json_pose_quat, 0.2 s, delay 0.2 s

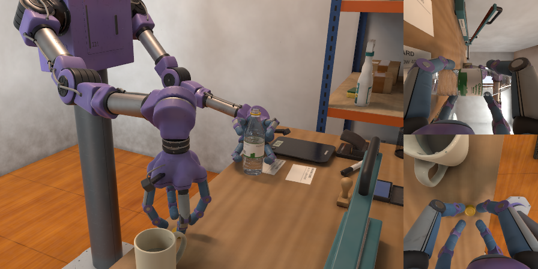R 728 -499 40, 0 0 -100, -71 71 0, 43, tips 0 -32 179, 31 0 178, 0 31 179, -31 0 178. L 765 -92 89, 32 -95 -1, 67 22 71, 105, tips 0 62 179, 62 0 179, 0 -63 179, -63 0 179. Camera 1124 -1132 530, -44 83 -35, 88 47 0
{"right": {"position": [0.728, -0.499, 0.040], "rotation": [0.000, 0.382, -0.924, -0.001], "gripper": 0.043, "thumb": [0.000, -0.032, 0.179], "index": [0.031, 0.000, 0.178], "middle": [0.000, 0.031, 0.179], "ring": [-0.031, 0.000, 0.178]}, "left": {"position": [0.765, -0.092, 0.089], "rotation": [0.684, 0.605, 0.375, -0.159], "gripper": 0.105, "thumb": [0.000, 0.062, 0.179], "index": [0.062, 0.000, 0.179], "middle": [0.000, -0.063, 0.179], "ring": [-0.063, 0.000, 0.179]}}

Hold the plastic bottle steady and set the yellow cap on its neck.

{"right": {"position": [0.729, -0.500, 0.028], "index": [0.032, 0.000, 0.179], "middle": [0.000, 0.032, 0.179], "ring": [-0.032, 0.000, 0.179]}, "left": {"position": [0.765, -0.093, 0.089], "gripper": 0.092, "thumb": [0.000, 0.055, 0.179], "index": [0.055, 0.000, 0.179], "middle": [0.000, -0.055, 0.179], "ring": [-0.055, 0.000, 0.179]}}
